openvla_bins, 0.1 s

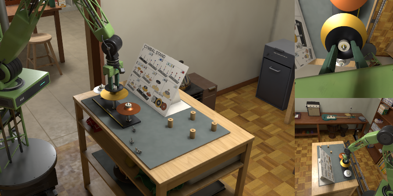R -179 -58 1864, -1 86 50, -58 40 -71, 39. Base. Camera 1805, 0 -87 -50

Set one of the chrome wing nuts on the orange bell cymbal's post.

128 121 124 128 128 128 96 128 128 128
